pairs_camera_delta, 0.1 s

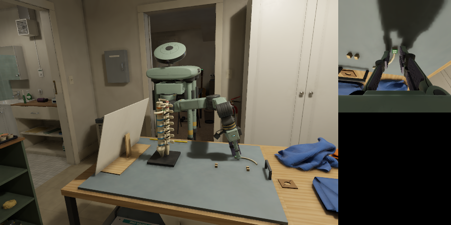R 347 211 989, 33 92 22, 4 -25 97, 25. Base. Camera 1355, -4 -97 -24

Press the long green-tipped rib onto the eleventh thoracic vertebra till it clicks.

position x=+0 y=+2 z=+1 rotation rx=+0.0 ry=+0.0 rz=+0.0
